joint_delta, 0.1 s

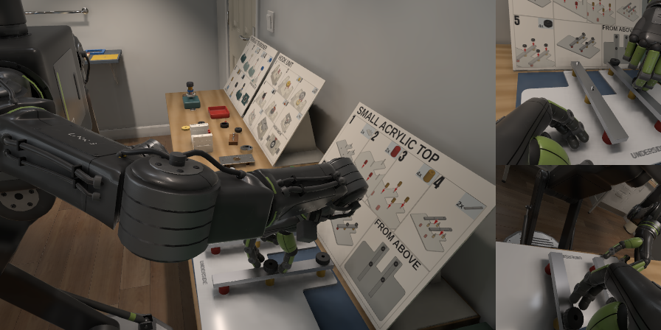R joints 83 48 -100 77 124 -88 -117, 432 -261 62, 1 2 -100, -77 64 0, 32, tips 15 23 124, 24 70 125, 7 70 125, -10 40 66, -22 40 59. L joints -1 13 -47 124 1 -58 68, 327 -89 28, 0 -71 -71, -100 1 -1, 20, tips 15 -29 124, 24 -64 125, 6 -64 125, -10 -40 67, -21 -39 60. Torso joints 409. Base. Camera 271 -755 544, 21 86 -47, 97 -23 0

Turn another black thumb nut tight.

R500500500499500500500493t500504500i500497500m500496500r500500500l500500499 L500500500492504499500502t500500500i500500500m499495503r500500499l500500500 B500500500
